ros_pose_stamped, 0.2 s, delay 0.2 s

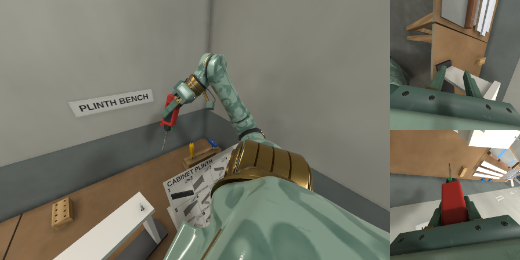R 349 -415 492, 62 37 -69, -20 93 32, 42. L 335 230 193, 66 -22 -72, 59 -44 68, 42. Base. Head -63 34. Camera 71 -79 700, 38 -74 -55, -89 -45 0
right_pose: {position: {x: 0.3488, y: -0.4155, z: 0.4922}, orientation: {x: -0.041, y: 0.919, z: 0.188, w: 0.345}}
right_gripper: {position: 0.0418}
left_pose: {position: {x: 0.3354, y: 0.2297, z: 0.1928}, orientation: {x: 0.810, y: 0.451, z: 0.253, w: 0.276}}
left_gripper: {position: 0.0415}
base: {forward: 0.0000, left: 0.0000, turn_left: 0.000}
head: {pan: -1.100, tilt: 0.586}

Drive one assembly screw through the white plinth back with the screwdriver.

right_pose: {position: {x: 0.3550, y: -0.3150, z: 0.5026}, orientation: {x: -0.181, y: 0.888, z: 0.251, w: 0.341}}
right_gripper: {position: 0.0317}
left_pose: {position: {x: 0.3297, y: 0.2019, z: 0.1645}, orientation: {x: 0.783, y: 0.309, z: 0.484, w: 0.239}}
left_gripper: {position: 0.0506}
